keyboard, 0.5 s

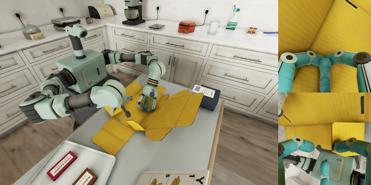R -110 460 479, -6 76 64, -99 2 -12, 40, tips 0 -28 133, 24 14 132, -24 14 133. L 26 540 484, -29 84 -47, -82 -47 -34, 0, tips 0 8 131, 5 -4 130, 6 4 118. Base. Camera 555, 0 64 76, 100 1 0

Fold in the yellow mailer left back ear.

R> d11 r19 s21 e9 j3 x1
